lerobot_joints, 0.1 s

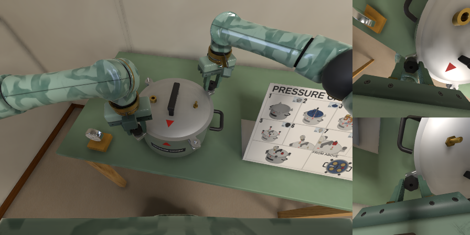R joints 85 20 -88 66 113 -102 60, 573 -132 176, 0 0 -100, -32 95 0, 34. L joints 75 36 -83 119 110 -114 -49, 383 122 178, 0 0 -100, 20 -98 0, 35. Torso joints 355. Base. Head 0 56. Camera 132 -1 619, 56 0 -83, 0 -100 0
{"right_j1.pos": 85.2, "right_j2.pos": 19.8, "right_j3.pos": -88.2, "right_j4.pos": 66.4, "right_j5.pos": 113.0, "right_j6.pos": -101.7, "right_j7.pos": 59.7, "right_grip.pos": 31, "left_j1.pos": 74.6, "left_j2.pos": 36.1, "left_j3.pos": -82.9, "left_j4.pos": 119.0, "left_j5.pos": 109.5, "left_j6.pos": -114.1, "left_j7.pos": -49.4, "left_grip.pos": 32, "t1.pos": 355.1, "forward.pos": 0.0, "left.pos": 0.0, "turn_left.pos": 0.0, "pan.pos": 0.0, "tilt.pos": 56.1}

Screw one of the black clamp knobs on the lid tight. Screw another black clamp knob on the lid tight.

{"right_j1.pos": 86.8, "right_j2.pos": 19.8, "right_j3.pos": -91.2, "right_j4.pos": 66.1, "right_j5.pos": 114.5, "right_j6.pos": -99.4, "right_j7.pos": 85.0, "right_grip.pos": 27, "left_j1.pos": 71.3, "left_j2.pos": 35.6, "left_j3.pos": -79.5, "left_j4.pos": 119.3, "left_j5.pos": 110.0, "left_j6.pos": -117.9, "left_j7.pos": -74.7, "left_grip.pos": 27, "t1.pos": 356.2, "forward.pos": 0.0, "left.pos": 0.1, "turn_left.pos": 0.0, "pan.pos": 0.0, "tilt.pos": 56.1}
